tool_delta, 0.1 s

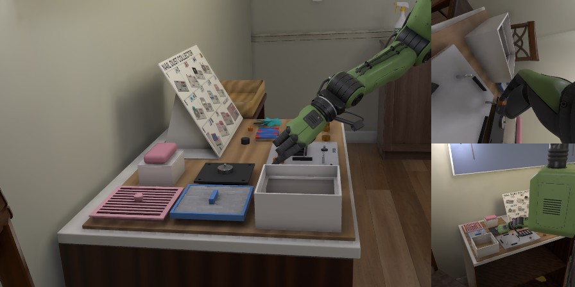R 125 388 1097, -65 71 26, -42 -6 -91, 4, tips 15 32 124, 16 58 126, 6 44 67, -10 42 59. Base. Camera 1238, -2 30 95, 100 6 0

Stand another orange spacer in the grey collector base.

R505500501499500499496t501506499i501495499m500500500r500500500 B500500500
